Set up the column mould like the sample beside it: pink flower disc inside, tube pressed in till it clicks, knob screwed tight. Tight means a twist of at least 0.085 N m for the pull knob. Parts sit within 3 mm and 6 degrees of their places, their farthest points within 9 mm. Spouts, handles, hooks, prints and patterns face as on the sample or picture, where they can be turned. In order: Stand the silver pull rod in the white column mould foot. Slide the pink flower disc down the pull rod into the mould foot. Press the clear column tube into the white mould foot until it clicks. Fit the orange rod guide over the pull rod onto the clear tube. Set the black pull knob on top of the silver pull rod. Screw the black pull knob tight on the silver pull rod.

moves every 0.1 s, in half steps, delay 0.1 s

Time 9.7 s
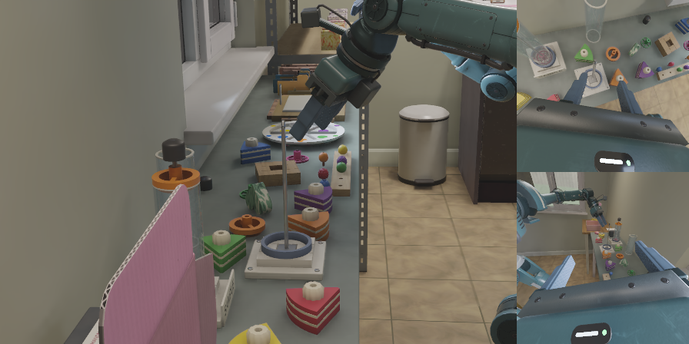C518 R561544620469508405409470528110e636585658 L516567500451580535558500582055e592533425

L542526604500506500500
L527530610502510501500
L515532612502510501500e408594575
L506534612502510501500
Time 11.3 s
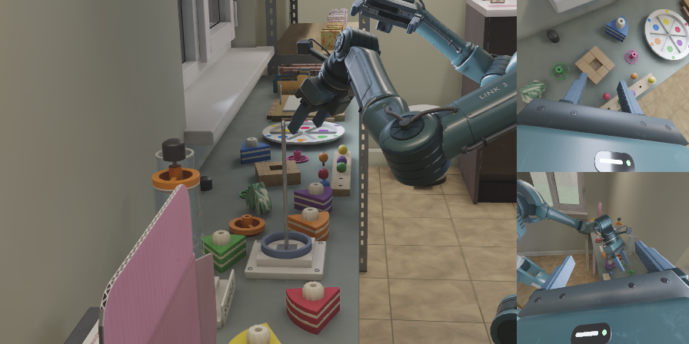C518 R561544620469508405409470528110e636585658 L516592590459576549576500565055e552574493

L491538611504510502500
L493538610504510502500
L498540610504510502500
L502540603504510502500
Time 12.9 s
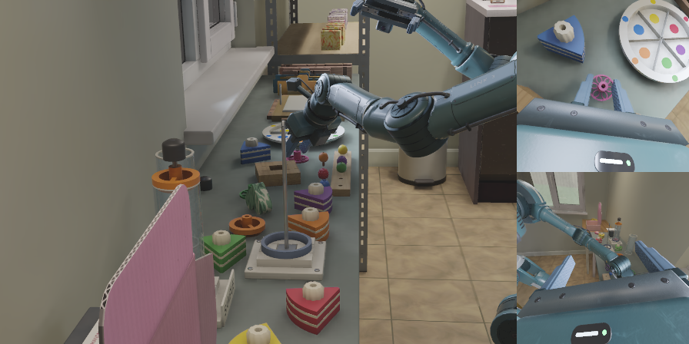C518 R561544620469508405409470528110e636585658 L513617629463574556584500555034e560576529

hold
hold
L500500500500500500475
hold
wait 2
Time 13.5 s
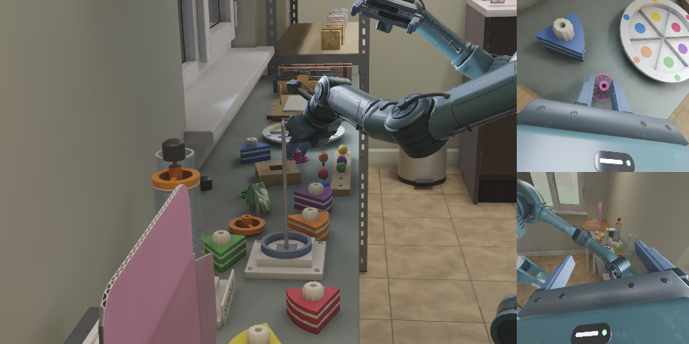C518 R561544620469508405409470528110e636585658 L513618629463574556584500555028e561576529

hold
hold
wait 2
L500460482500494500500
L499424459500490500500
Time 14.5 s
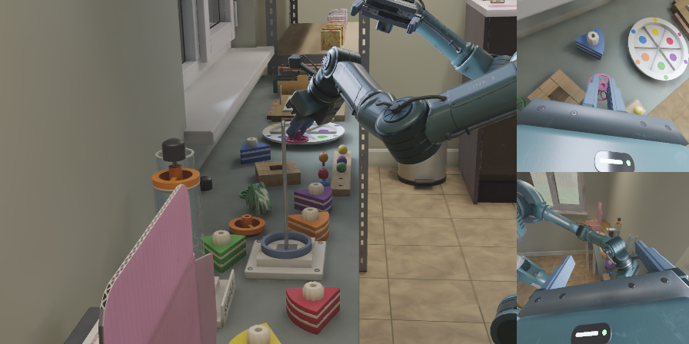C518 R561544620469508405409470528110e636585658 L513601614457574551577500564016e555575517

L497446392500478500500
L498448393500480500500
L499450388498478499500
L499450388498478499500
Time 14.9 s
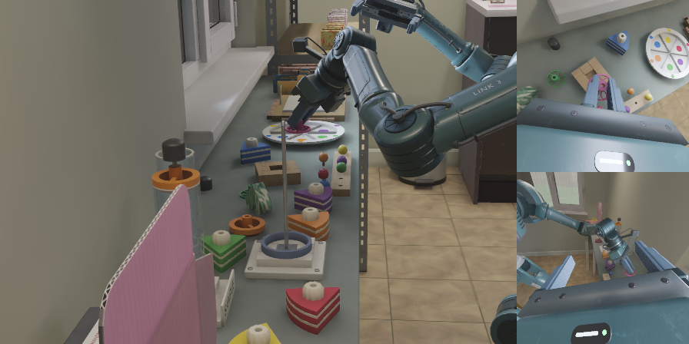C518 R561544620469508405409470528110e636585658 L512589592450574545566500575016e552574500

L499452388498478499500
L500454386498478499500
L500456386498478499500
L500458386498478499500
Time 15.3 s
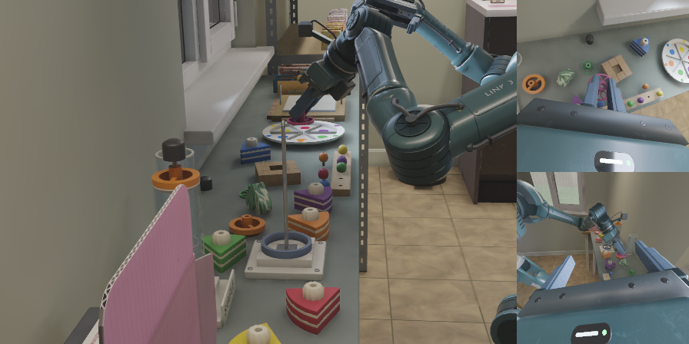C518 R561544620469508405409470528110e636585658 L512579569444574536554500584016e551571484

L500460385498478499500
L502460386500480500500
L500460385500480500500
L501460383498478499500
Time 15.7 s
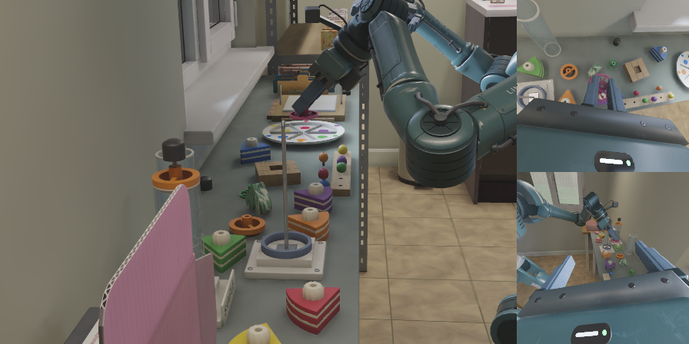C518 R561544620469508405409470528110e636585658 L513571546439574528541500591016e555566467

L501464383498478499500
L501466383498478499500
L500466385500478500500
L502468386500478500500
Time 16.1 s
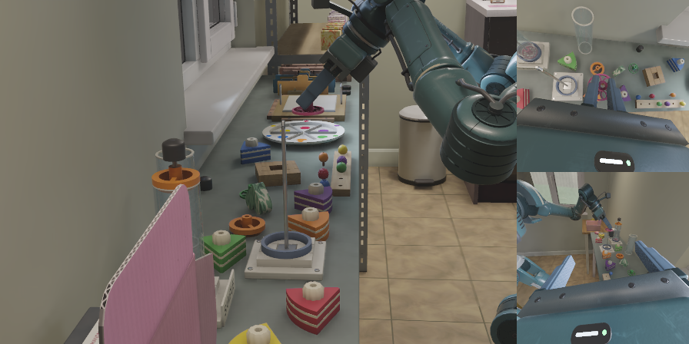C518 R561544620469508405409470528110e636585658 L513563522436574518526500596016e563559450

L500472385498480499500
L498476390498480499500
L499486429
L499494472500494500500
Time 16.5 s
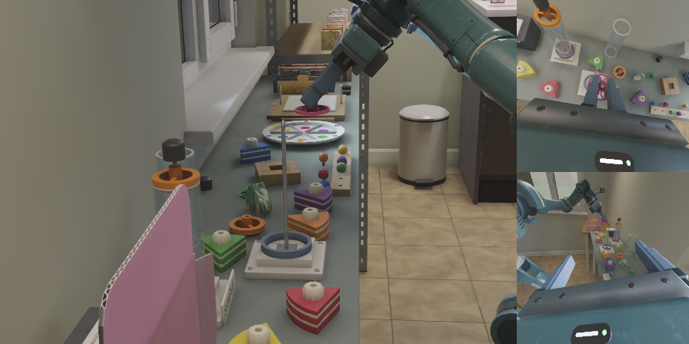C518 R561544620469508405409470528110e636585658 L513558499434574508512500599016e577547433

hold
hold
hold
hold
L470502505
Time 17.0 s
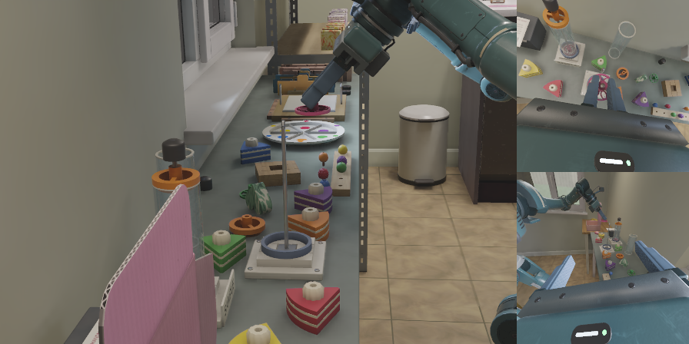C518 R561544620469508405409470528110e636585658 L513557497434575508511500599016e580545431

L444504507
L444508507
L464508504
L483508502
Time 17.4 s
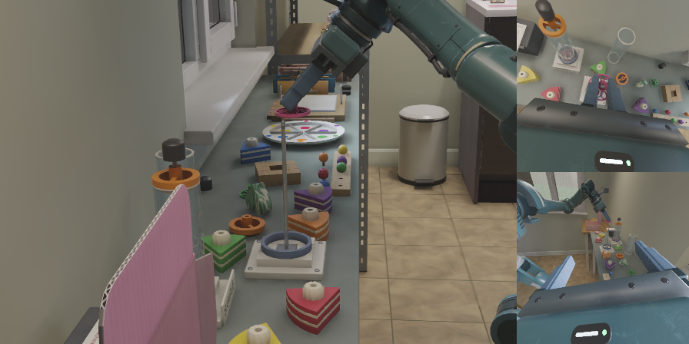C518 R560544620469508405409470528110e636585658 L505558498434575507511500599016e575550435

L492512502
L495514502
L497514501
L499514502
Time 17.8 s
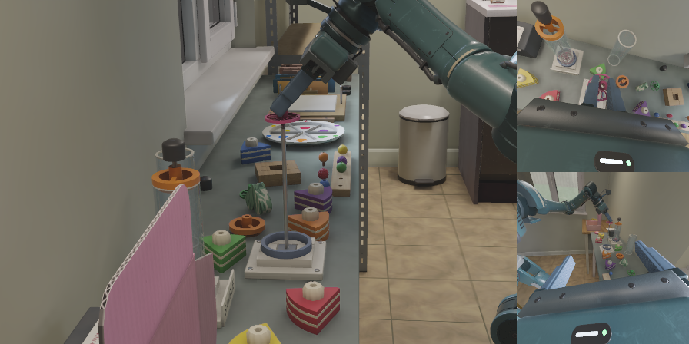C518 R561544620469508405409470528110e636585658 L503561499434575507511500599016e574551436

L500512500
L500506500
L500502500
hold
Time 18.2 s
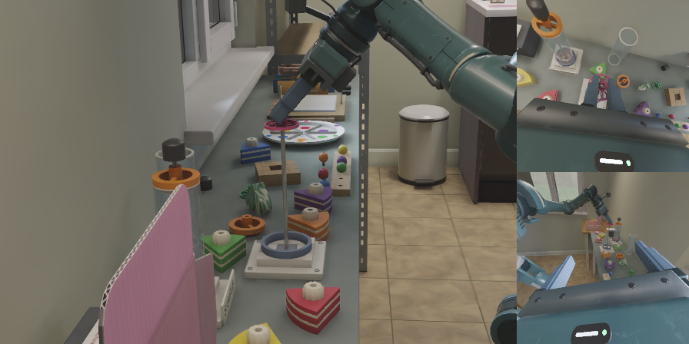C518 R561544620469508405409470528110e636585658 L502563499434575507511500599016e575551436

hold
L500522500
L501548498
L503570499
L502582501
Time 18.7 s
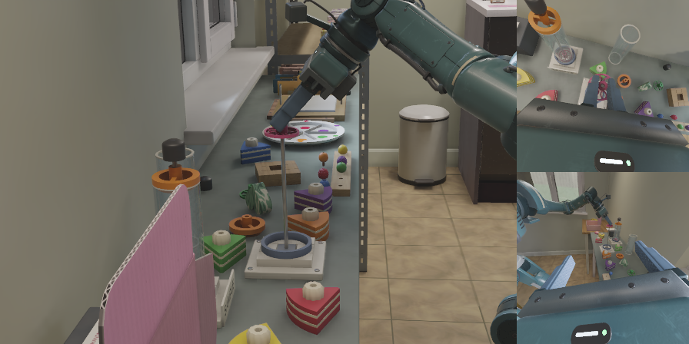C518 R561544620469508405409470528110e636585658 L502567499434575507511500599016e576551434

L502588501
L502588501
L501588498
L500588500
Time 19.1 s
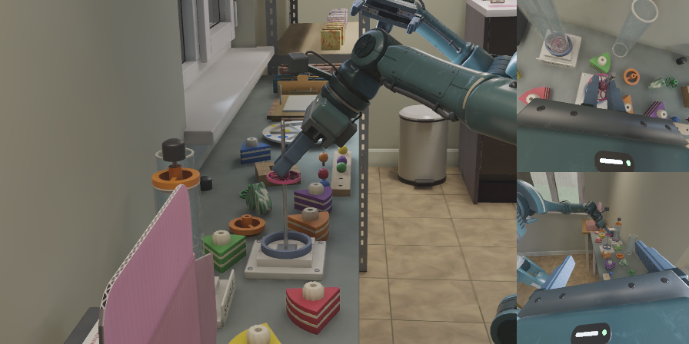C518 R561544620469508405409470528110e636585658 L503585499434574507512501599015e580552432

L502588501
L502584501
L503554499502500501500
hold
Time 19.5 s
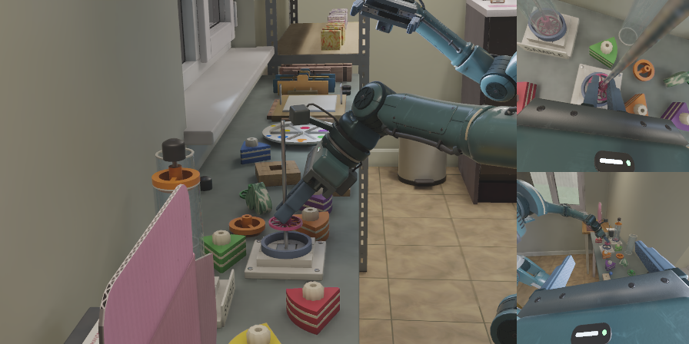C518 R561544620469508405409470528110e636585658 L503601499434574507512501599015e581557433

hold
hold
hold
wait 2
L498508499
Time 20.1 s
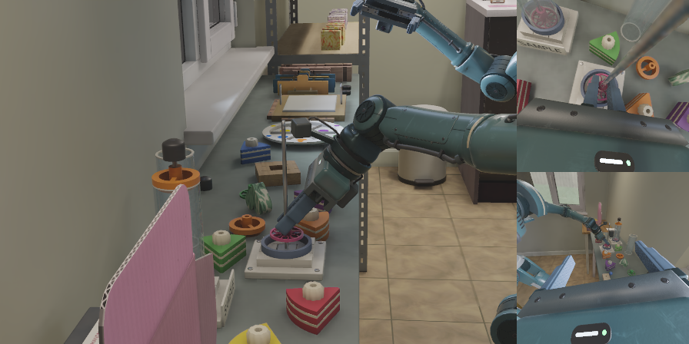C518 R561544620469508405409470528110e636585658 L503606499433574508512500599015e581557432

L498514499
L500518500
L500518500
L500518500
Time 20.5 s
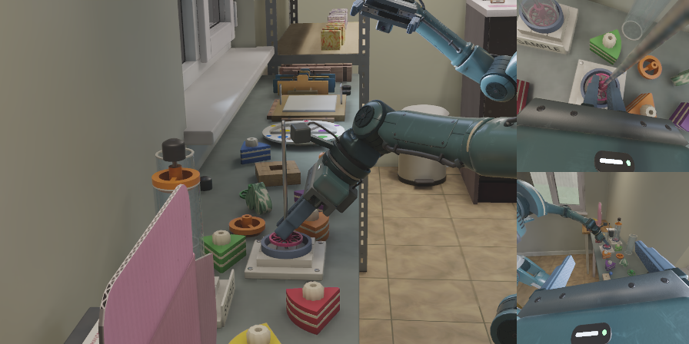C518 R561544620469508405409470528110e636585658 L503608499433574508512500599015e581558433

L500516500
L500510500
hold
hold
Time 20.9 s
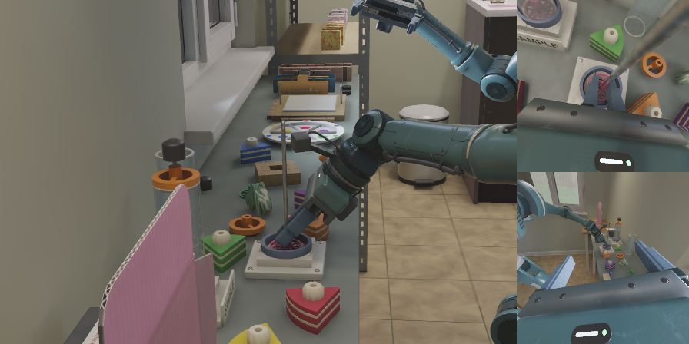C518 R561544620469508405409470528110e636585658 L503611499433574508512500599015e581559433

L500502500501500498510
L500502500501500498508
hold
hold
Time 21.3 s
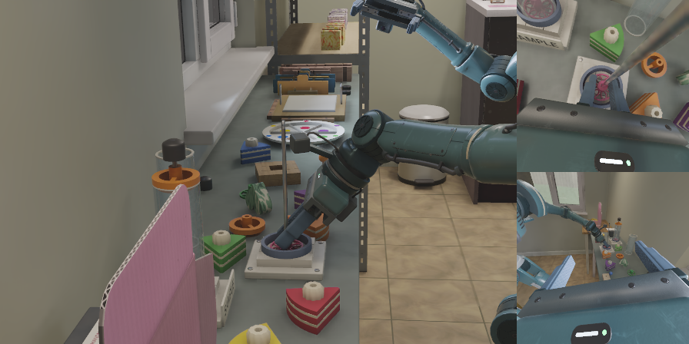C518 R561544620469508405409470528110e636585658 L503611499434575508512500599023e581559433

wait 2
L527468496500498500540
L555438495500498500540
L565420505498492499540
L554422522498484499540
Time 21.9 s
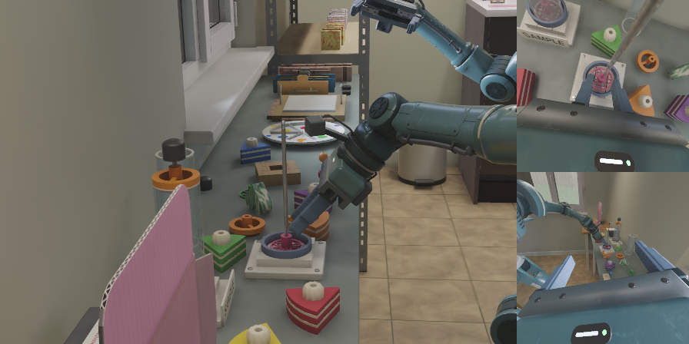C518 R561544620469508405409470528110e636585658 L510603498433574507511500599037e583553430

L529428547499480497540e458558541
L507438567499478497540e426592579
L482450581499480497500
L462462584499480497500e407562623
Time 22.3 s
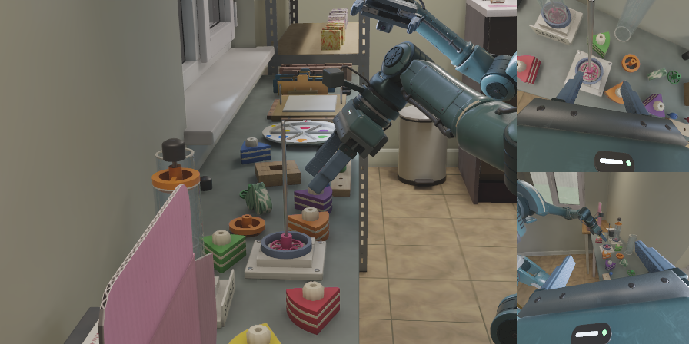C518 R561544620469508405409470528110e636585658 L515589509434575498496500600073e576561437

L442472575499480497500e416514611
L426478562500478500500e428474588
L411482539500478500500e443452565
L401484520501480498500e456454553
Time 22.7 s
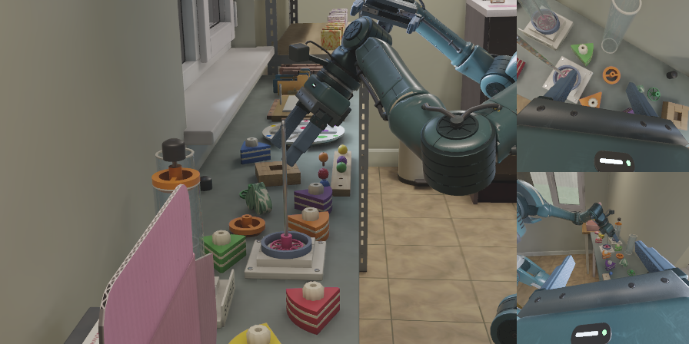C518 R561544620469508405409470528110e636585658 L504584522436576489483500599090e558566460

L396484503501488498500e470468543
L395484496502494501500e478478536
L396482490
L402484488
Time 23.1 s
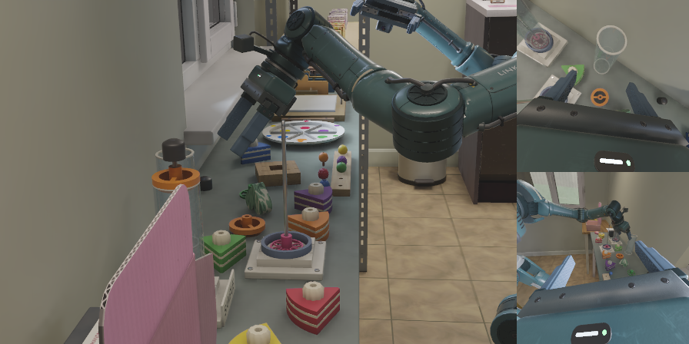C518 R561544620469508405409470528110e636585658 L483580524438577482473501596090e551559470

L437488491
L475496496
hold
hold
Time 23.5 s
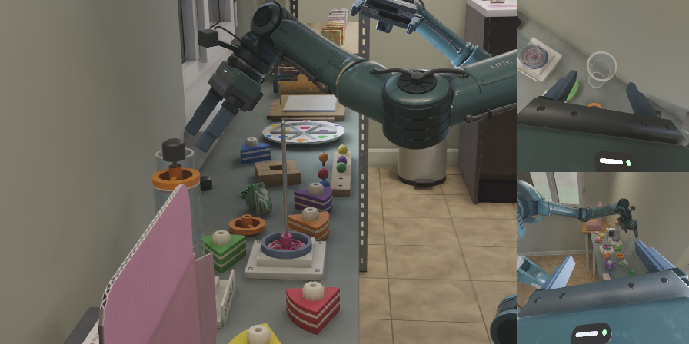C518 R561544620469508405409470528110e636585658 L470577523438577482473500596090e548556475

hold
hold
L477530488500500500489
L457558479
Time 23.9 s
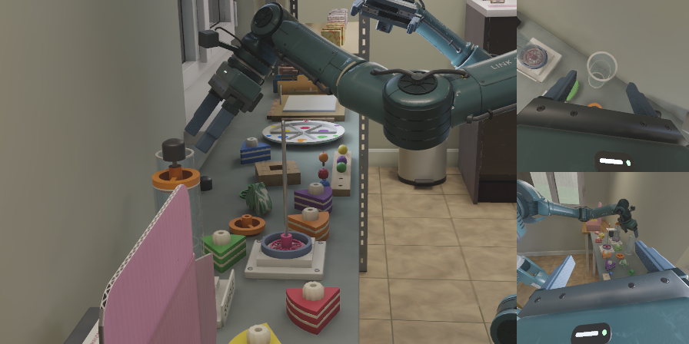C518 R561544620469508405409470528110e636585658 L470578522438576483473500596090e548556475

L450568478
L457554486
L469538490
L478528495
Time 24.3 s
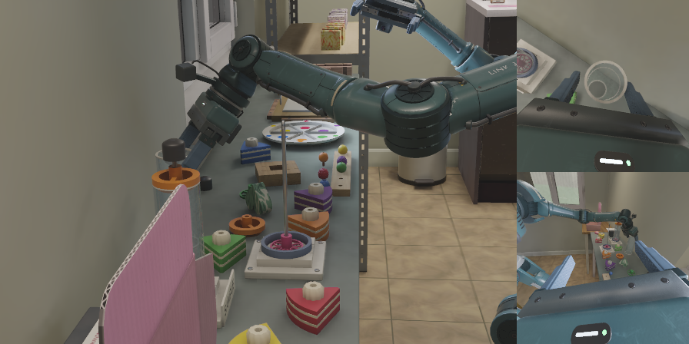C518 R561544620469508405409470528110e636585658 L461590518438577482473500596079e549559477

L488514496
L496506498
L500500500
hold
L500500500500500500473
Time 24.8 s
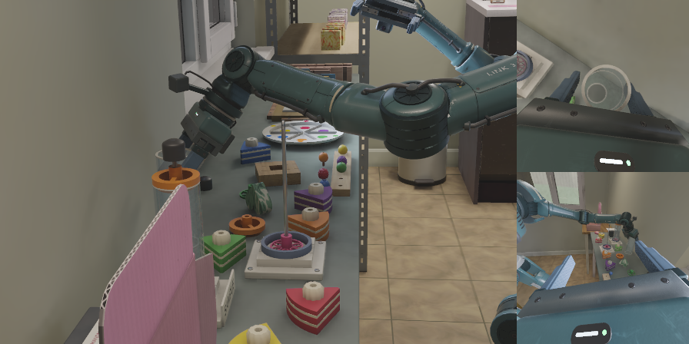C518 R561544620469508405409470528110e636585658 L458593518438577482473500596079e549560478

hold
hold
hold
hold
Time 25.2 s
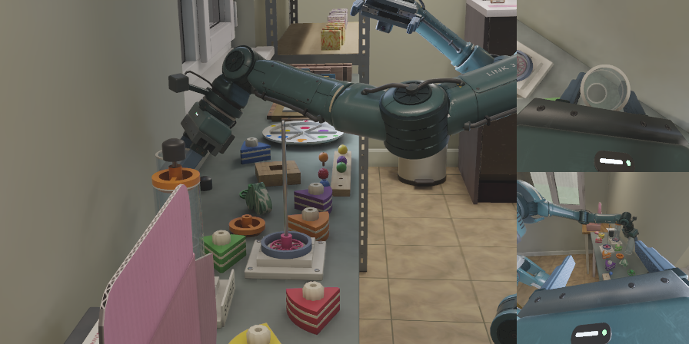C518 R561544620469508405409470528110e636585658 L458593518438577482473500596059e549560478

hold
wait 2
L509454496500500500490
L519408490
L531382485500506500500
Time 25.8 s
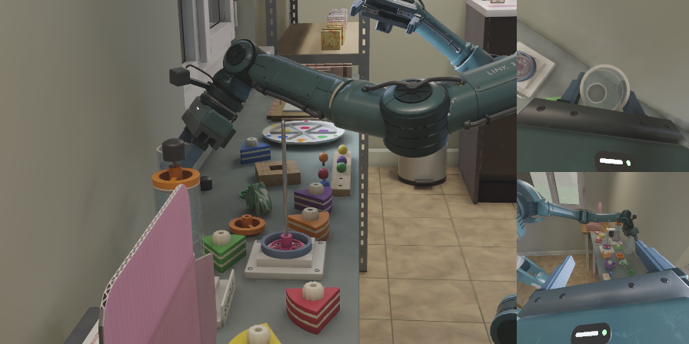C518 R560544620469508405409470528110e636585658 L459587517438576482473500596059e549559478

L539390482500512500500
L544394481500520500500
L550394479500528500500
L555398477500532500500
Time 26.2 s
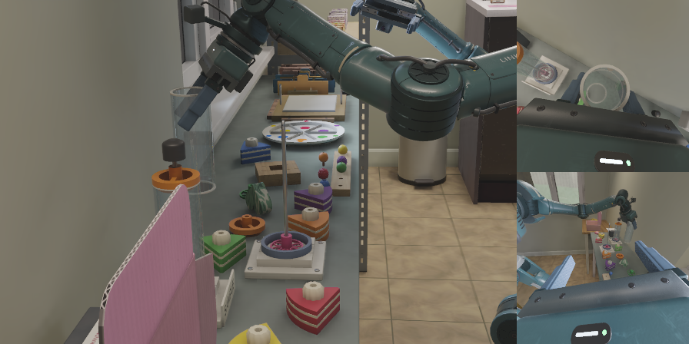C518 R560544620469508405409470528110e636585658 L468564514436576489483500599059e549551470

L559402475500532500500
L564406473500532500500
L571412470500532500500
L579424463500522500500
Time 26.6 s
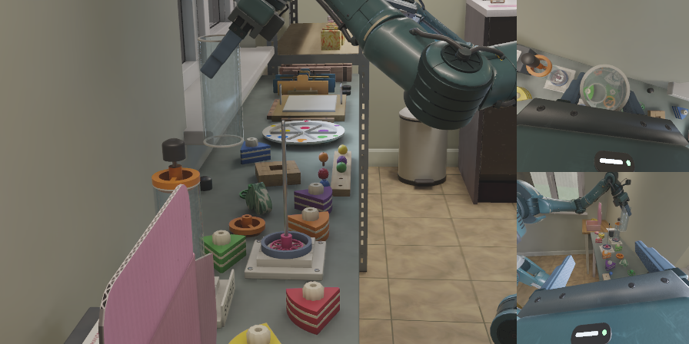C518 R561544620469508405409470528110e636585658 L481545508436576504506500600059e554545458

L586442458
L581482459
L568526466
L539574478499500497500
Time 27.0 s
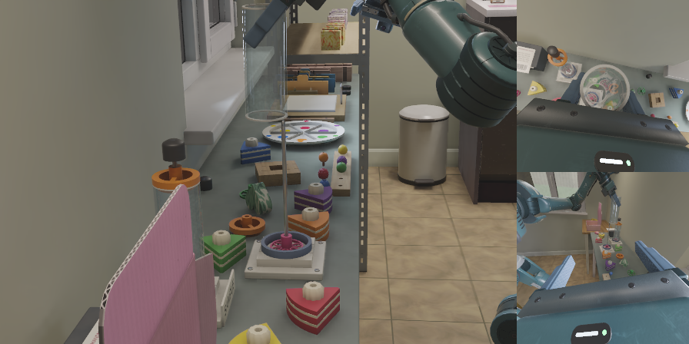C518 R561544620469508405409470528110e636585658 L497536500435576508512500599059e561541447

L515604492
L503620499
L500618500
L501618498
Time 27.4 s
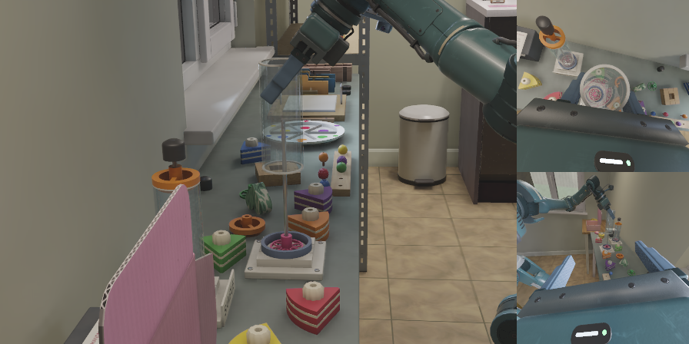C518 R560544620469508405409470528110e636585658 L500554499436577508512500599059e571545437

L502614501501498498500
L502594501
L502568501
L501536498
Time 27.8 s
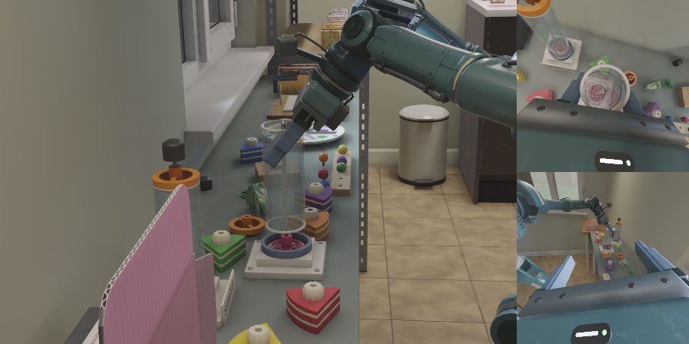C518 R560544620469508405409470528110e636585658 L500579499436577507512500599059e577547433

hold
hold
L500498500
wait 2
L500508500
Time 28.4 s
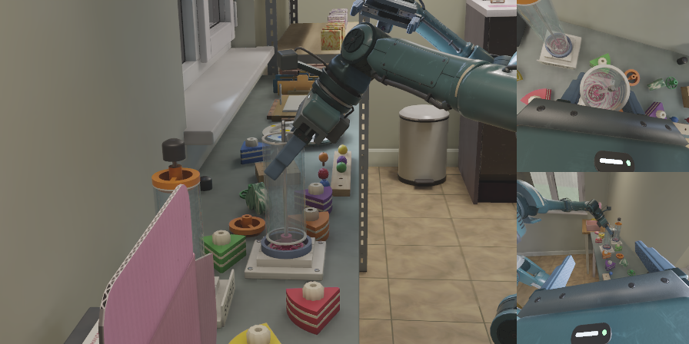C518 R561544620469508405409470528110e636585658 L501582498437577507512500599059e578548433

L499516502
L500520500
L500518500
L500518500
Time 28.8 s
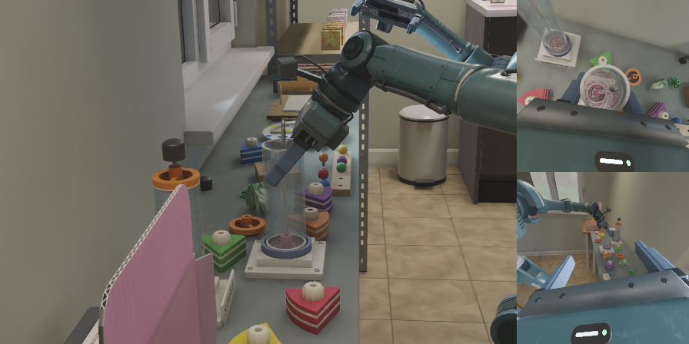C518 R561544620469508405409470528110e636585658 L500585499437577507512500599059e578548433

L500516500
L500510500
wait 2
L498516499
L498524499
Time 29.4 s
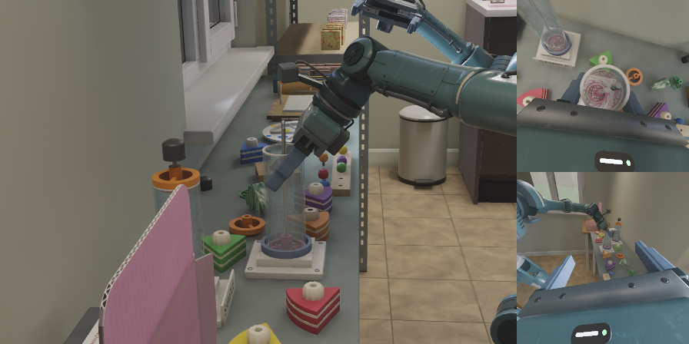C518 R561544620469508405409470528110e636585658 L501586499436577507512501599059e578548433

L498530499
L498536499
L496542500
L496548498
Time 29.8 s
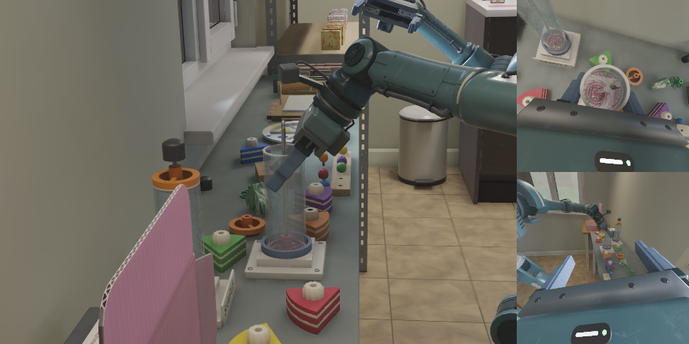C518 R561544621469507405409469528110e636585658 L501587499436576507512501599059e578548433

hold
hold
hold
L496536498
L496524498
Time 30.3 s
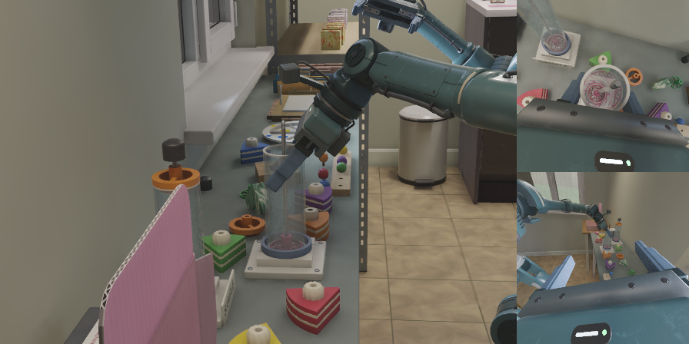C518 R561544621469507405409469528110e636586658 L501587499436576507512501599059e578549433

L496510498501500498500
L498498499
L498496499
hold
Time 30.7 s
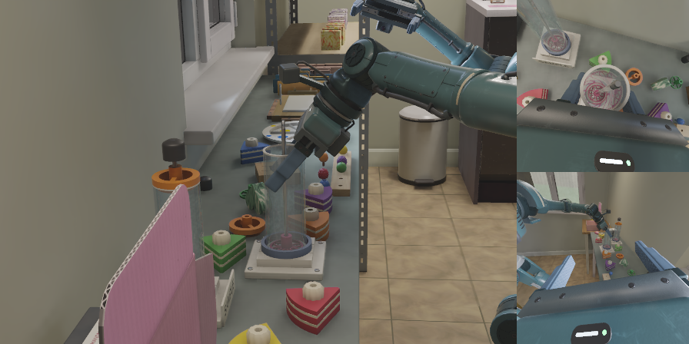C518 R560544620469508405409470528110e636586658 L501587499436576507512501599059e578549433

hold
hold
L500500500500500500500
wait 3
L500500500500500500519
hold
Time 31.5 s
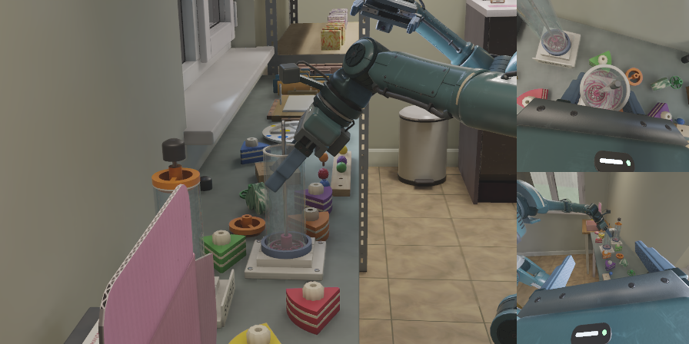C518 R561544620469508405409470528110e636585658 L501587499436576507512501599059e578548433

hold
hold
hold
hold
L528464494501500498500
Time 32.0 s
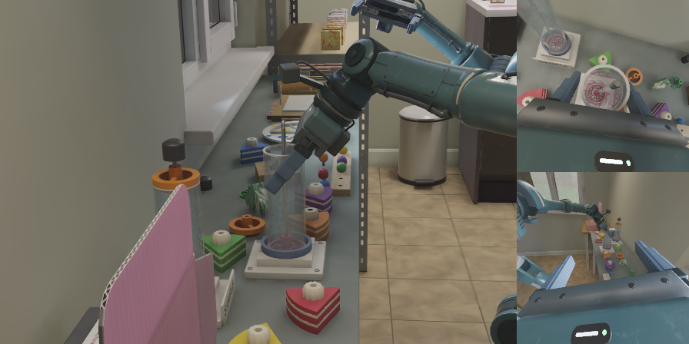C518 R561544620469508405409470528110e636585658 L501586499436576507512501599078e578548433

L557428494
L570416513499498497500
L562434540499496493500
L540464574500492491500
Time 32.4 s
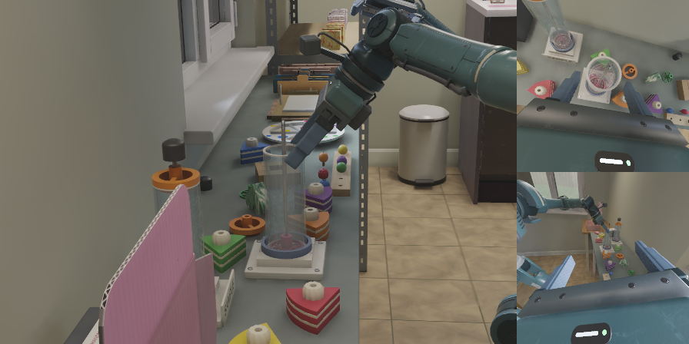C518 R561544620469508405409470528110e636585658 L510575499436577507511500599078e581544430

L520492599500492491500
L495522606500492491500
L476542596498490492500
L456562574499490493500
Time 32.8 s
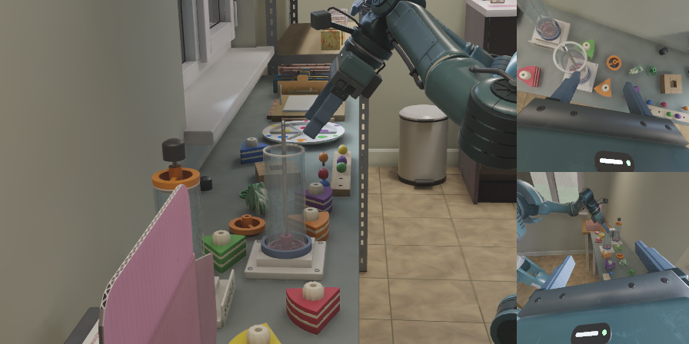C518 R561544620469508405409470528110e636585658 L514572517441580504506499600078e564554447

L441576555500490491500
L429584530500492491500
L426586515500492491500
L423586504501492494500
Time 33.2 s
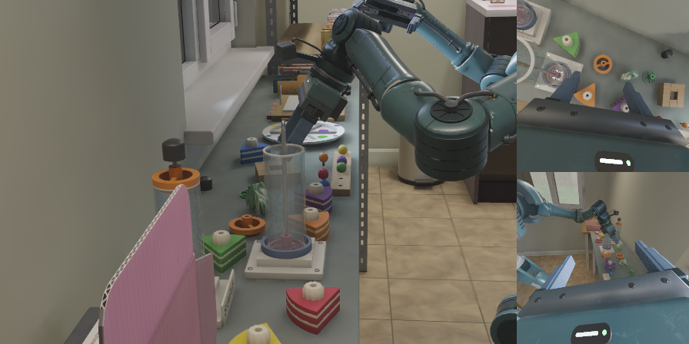C518 R561544620469508405409470528110e636585658 L503587529446584499499500600078e556563462

L427582502501492494500
L451552499
L480520499
hold
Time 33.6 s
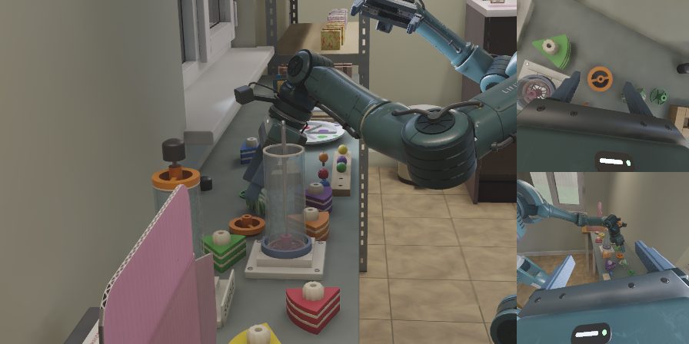C518 R560544620468508405409470528110e636585658 L490602530451587496494501600078e554567468

hold
L499500497500498500500
hold
L500500500
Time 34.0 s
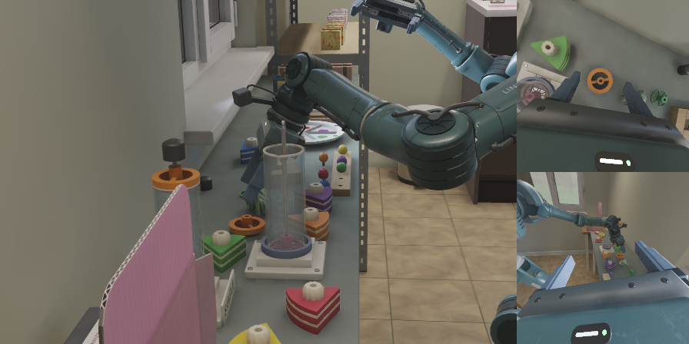C518 R561544620469508405409470528110e636585658 L489602530450587496493500600078e555567468

L499502502500500500460
L496512500500500500460
L491524500500500500461
L489538499
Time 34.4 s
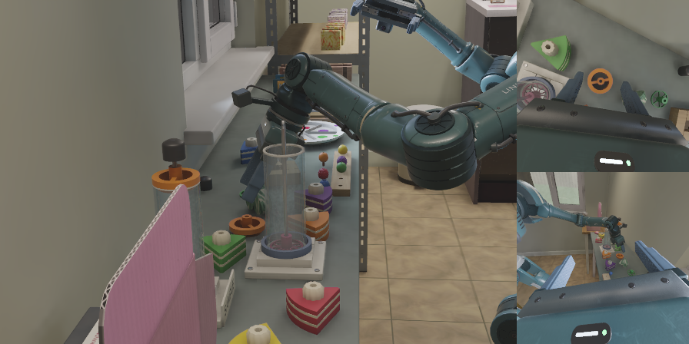C518 R561544620469508405409470528110e636585658 L489603530450587496493500600064e555568468

L488544498
L492542498
L496536498
L500524500
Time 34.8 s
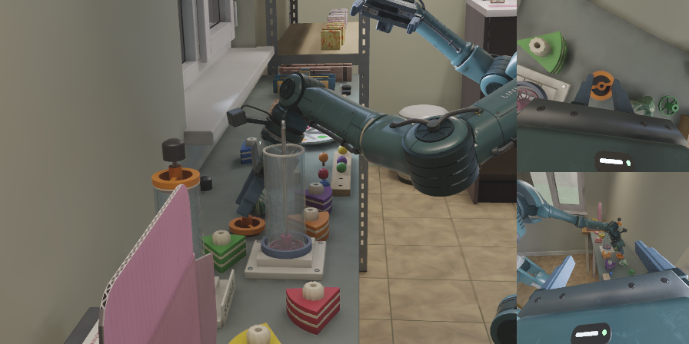C518 R561544620469508405409470528110e636585658 L487611529450587496493501600034e555570469

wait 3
L500498500500500500475
hold
hold
L500500500
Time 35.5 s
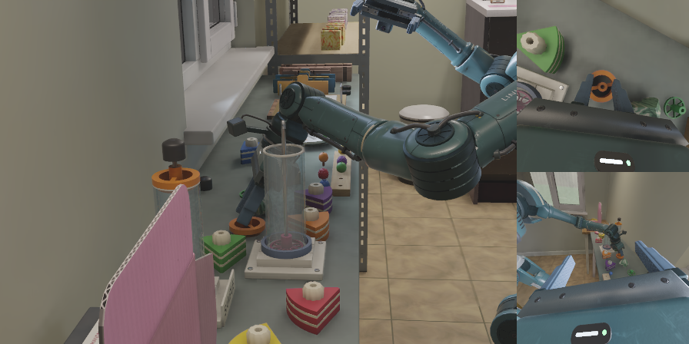C518 R561544620469508405409470528110e636585658 L487614529450587496493501600034e556571469

hold
hold
hold
hold
